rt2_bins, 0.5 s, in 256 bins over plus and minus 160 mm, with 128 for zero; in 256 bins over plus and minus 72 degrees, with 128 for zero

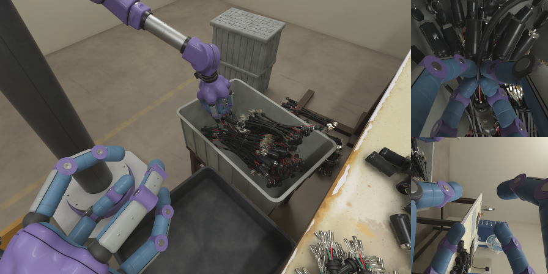R 594 -199 902, -5 99 -12, 68 12 73, 66, tips 0 -43 179, 43 0 179, 0 43 179, -43 0 179. L 503 362 503, 20 11 -97, -26 96 6, 10, tips 0 15 178, 15 -1 177, 1 -15 178, -11 1 177. Camera 754 -312 1195, -28 58 -76, 91 42 0

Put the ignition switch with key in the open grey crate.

0 128 128 128 128 128 128 169 128 128 128 128 128 128 128 128 128 128 128 128 129 128 122 132 137 129 255 128 128 128 128 128 128 128 128 128 128 128 128
